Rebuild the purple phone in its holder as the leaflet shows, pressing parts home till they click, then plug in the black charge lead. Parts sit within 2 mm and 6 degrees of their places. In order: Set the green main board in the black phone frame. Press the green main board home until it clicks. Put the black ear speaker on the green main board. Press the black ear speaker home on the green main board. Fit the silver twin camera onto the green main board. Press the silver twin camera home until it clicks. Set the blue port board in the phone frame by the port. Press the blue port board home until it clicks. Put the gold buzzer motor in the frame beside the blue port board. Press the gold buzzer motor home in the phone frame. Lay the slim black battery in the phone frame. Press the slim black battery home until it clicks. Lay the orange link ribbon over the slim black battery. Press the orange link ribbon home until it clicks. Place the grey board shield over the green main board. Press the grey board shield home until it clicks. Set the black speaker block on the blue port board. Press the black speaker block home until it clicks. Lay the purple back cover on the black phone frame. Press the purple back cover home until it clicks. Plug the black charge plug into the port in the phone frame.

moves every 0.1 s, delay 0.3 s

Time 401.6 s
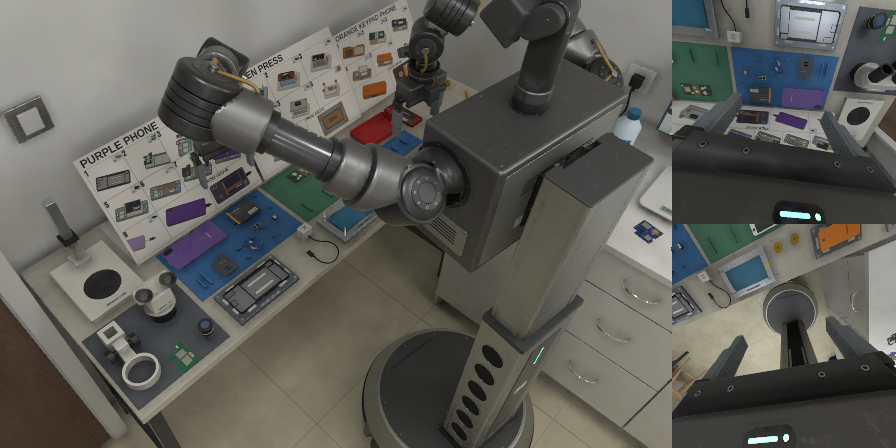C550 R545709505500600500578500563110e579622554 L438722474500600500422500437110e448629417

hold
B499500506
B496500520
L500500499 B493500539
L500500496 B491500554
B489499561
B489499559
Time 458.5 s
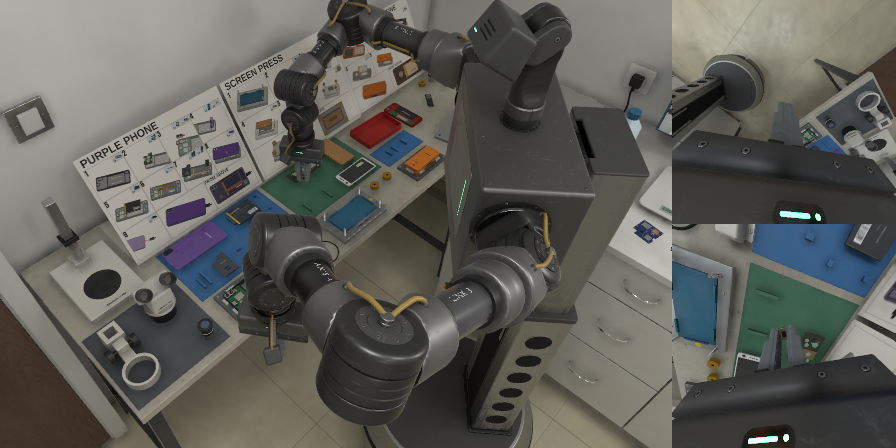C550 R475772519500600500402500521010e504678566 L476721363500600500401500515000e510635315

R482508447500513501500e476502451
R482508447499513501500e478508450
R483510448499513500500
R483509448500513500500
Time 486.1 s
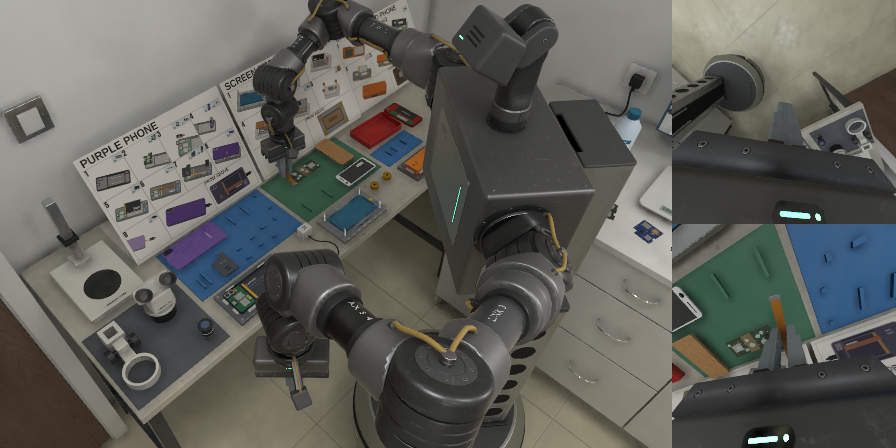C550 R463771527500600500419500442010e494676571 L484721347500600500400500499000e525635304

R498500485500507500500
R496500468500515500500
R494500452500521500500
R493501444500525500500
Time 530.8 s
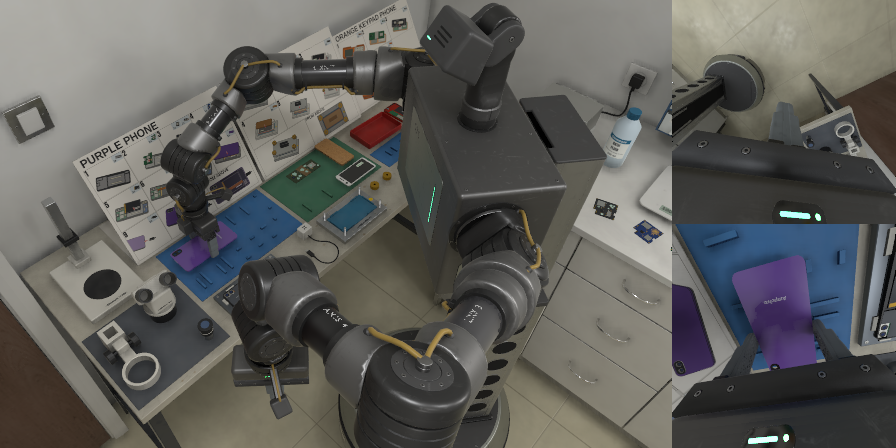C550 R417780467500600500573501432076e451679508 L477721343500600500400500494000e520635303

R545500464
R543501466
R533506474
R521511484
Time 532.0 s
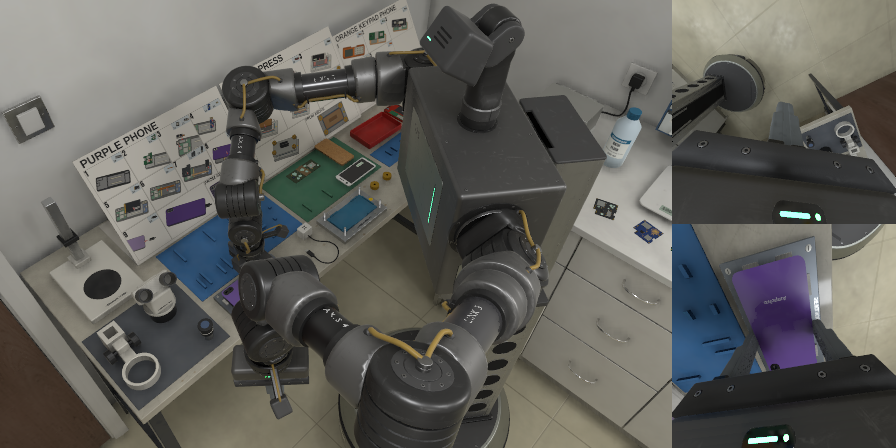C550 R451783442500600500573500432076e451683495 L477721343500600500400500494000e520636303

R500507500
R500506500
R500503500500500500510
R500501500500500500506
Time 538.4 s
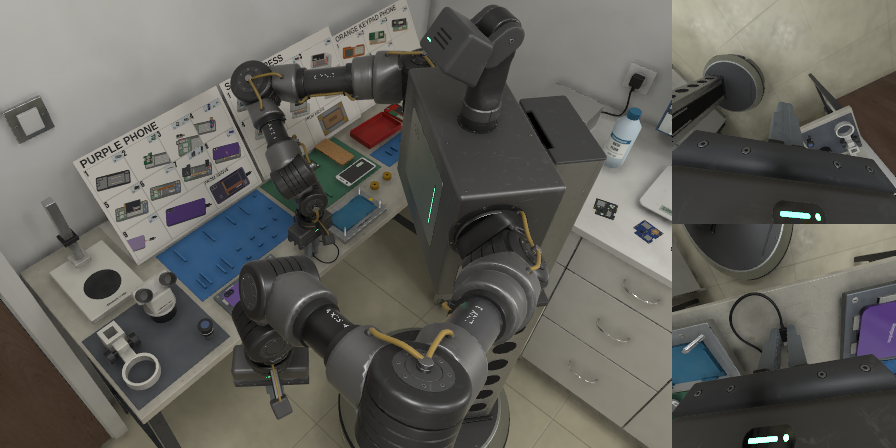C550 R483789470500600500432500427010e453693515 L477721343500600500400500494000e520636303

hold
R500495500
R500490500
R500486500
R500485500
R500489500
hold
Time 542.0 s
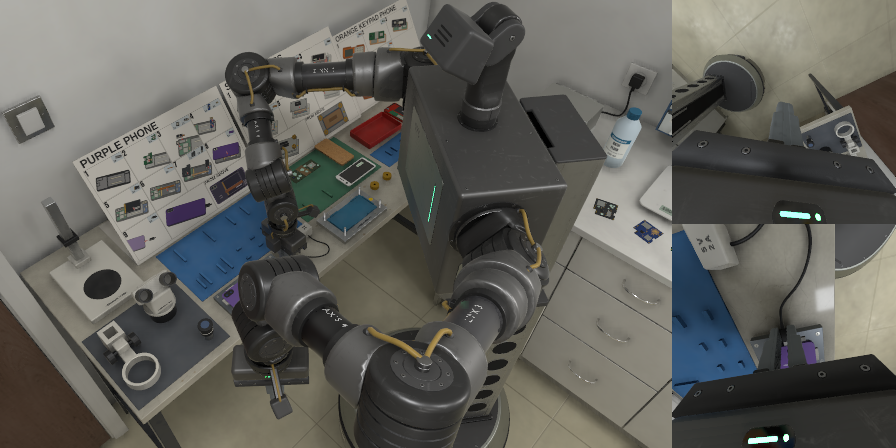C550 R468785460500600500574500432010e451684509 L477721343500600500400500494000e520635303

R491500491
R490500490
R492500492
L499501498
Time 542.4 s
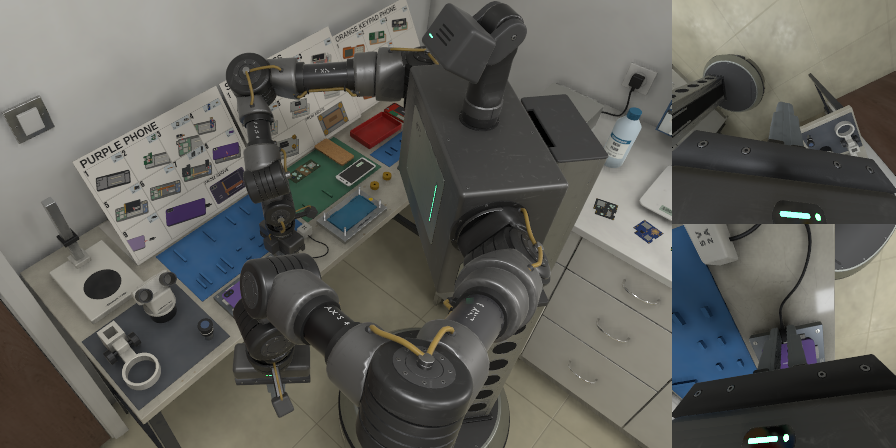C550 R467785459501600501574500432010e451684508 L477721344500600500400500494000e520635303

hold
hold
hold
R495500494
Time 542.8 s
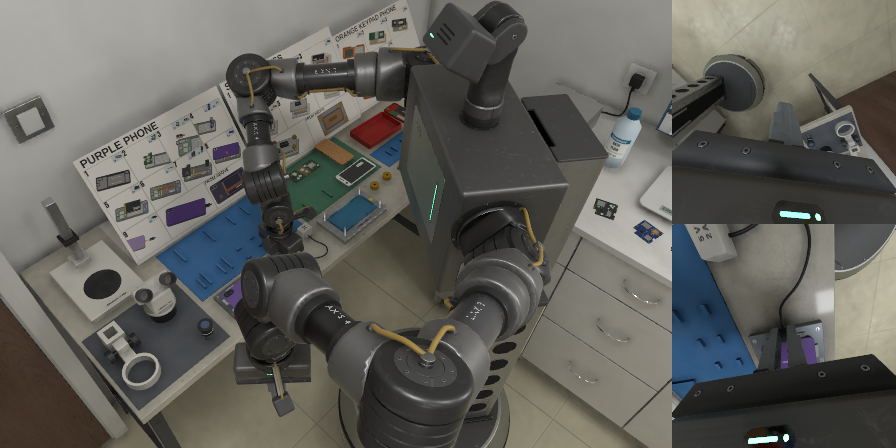C550 R467785459502600502574500432010e451684507 L477721344500600500400500494000e520635303

R497500497
R500500500 L498501499
R502500502
R502500502
L500500500
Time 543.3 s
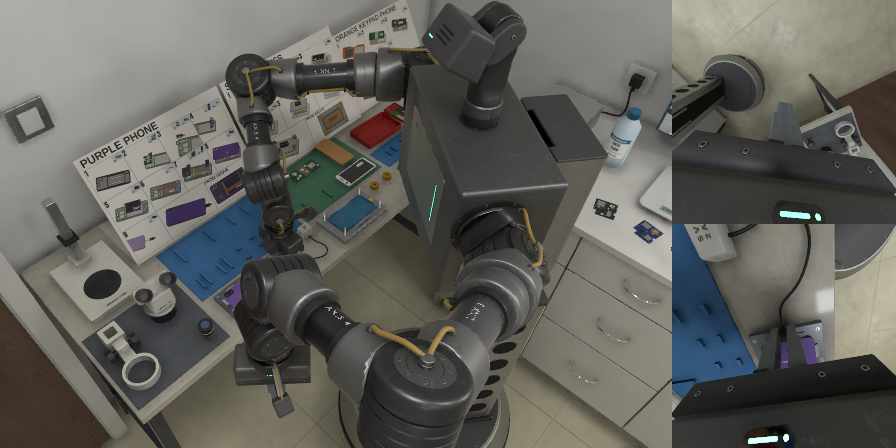C550 R467785459501600502574500432010e451684507 L477721343500600500400500494000e520635303

L500500501
hold
hold
R501500501
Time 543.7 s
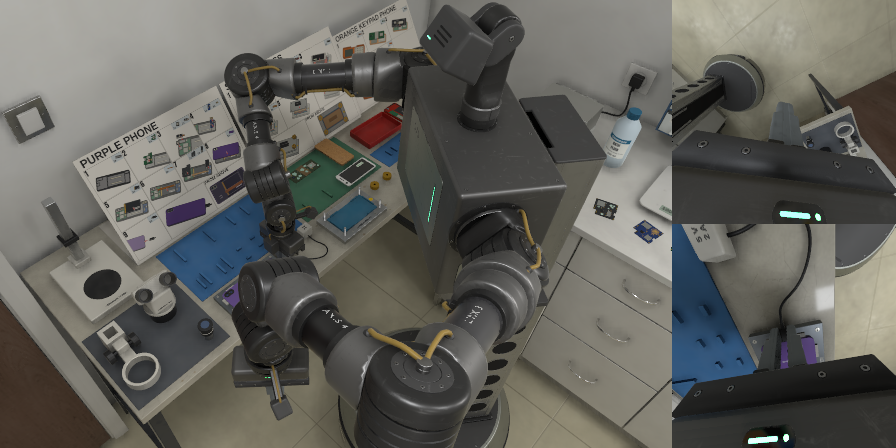C550 R467785459500600500574500432010e451684509 L477721343500600500400500494000e520635303

R500500500500500500512
R499500499 L501499500
hold
R500500500
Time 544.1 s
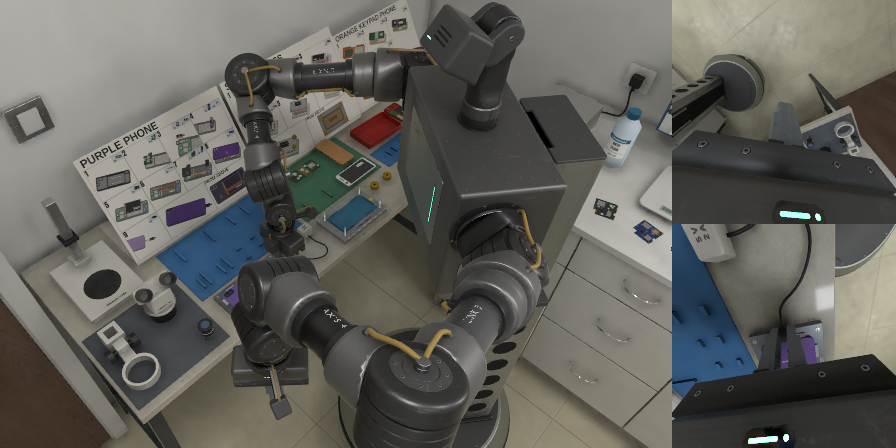C550 R467785459500600500574500432010e451684509 L477721343500600500400500494000e520635303

R500498500
R500491500
R500482500
R502475499
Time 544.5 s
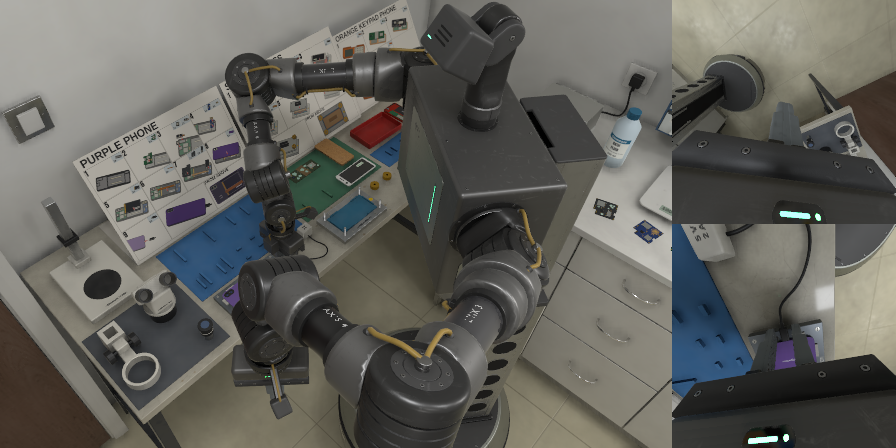C550 R467785459500600500573500432022e451684509 L477721343500600500400500494000e520635303

R504470497500500500538
R509465492e500470490
R513461488
R515459485
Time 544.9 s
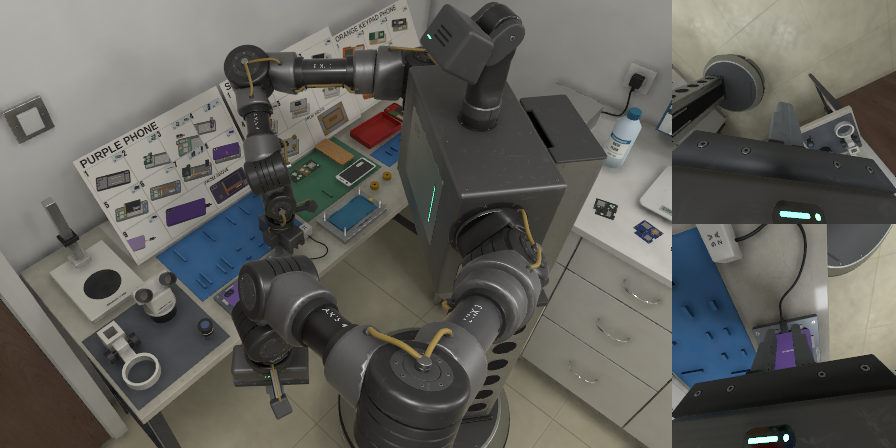C550 R467778459500600500573500432022e451680509 L477721343500600500400500494000e520635303

R515460485
R514466487
R511472490
R506483494
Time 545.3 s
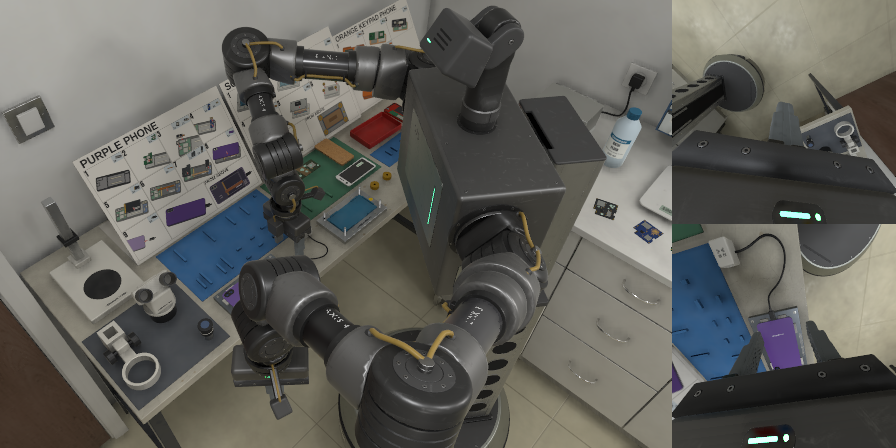C550 R472762454499600500573500432060e451667505 L477721343500600500400500494000e520636303

hold
hold
hold
R500500500
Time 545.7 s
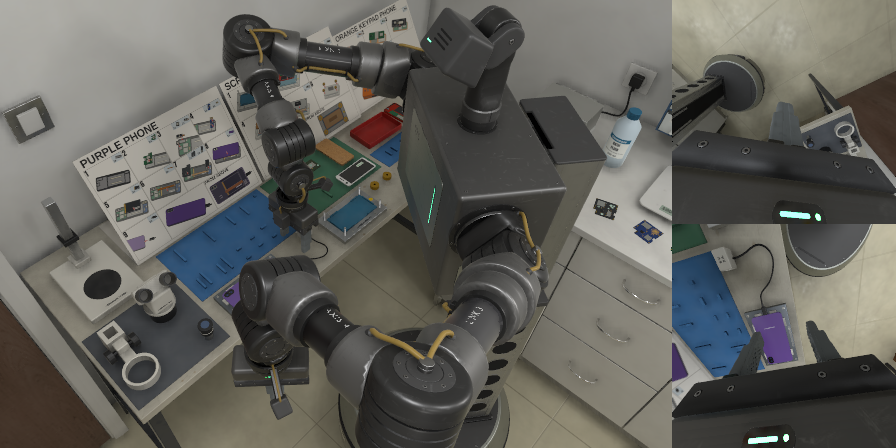C550 R476753451499600500573500432060e453658501 L477721343500600500400500494000e520636303

hold
hold
hold
hold
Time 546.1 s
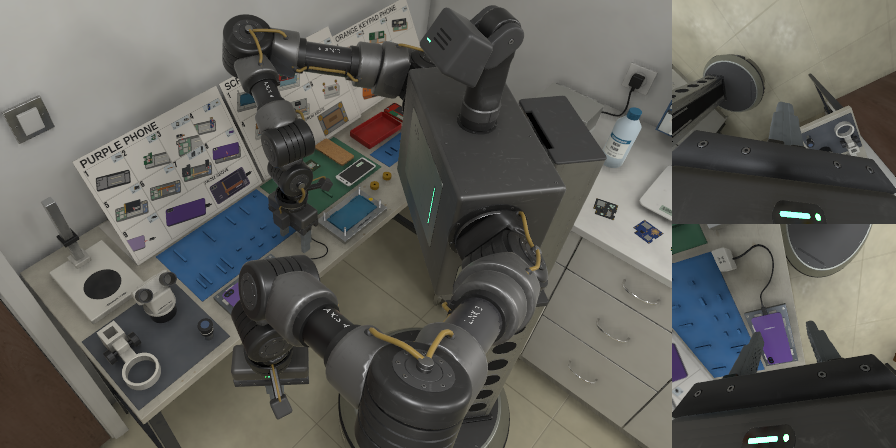C550 R476753451500600500573500432060e453658501 L477721343500600500400500494000e520636303

hold
hold
hold
hold
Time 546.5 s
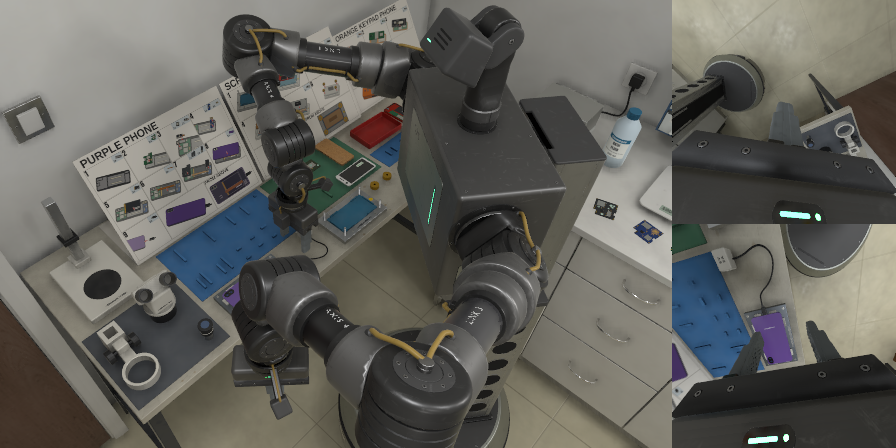C550 R476753451500600500573500432060e453658501 L477721343500600500400500494000e520636303

hold
hold
hold
hold
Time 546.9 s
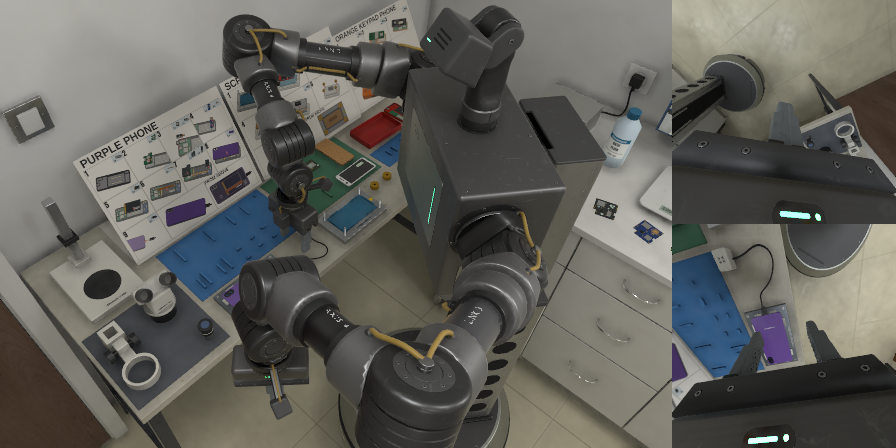C550 R476753451500600500573500432060e453658501 L477721343500600500400500494000e520636303

done
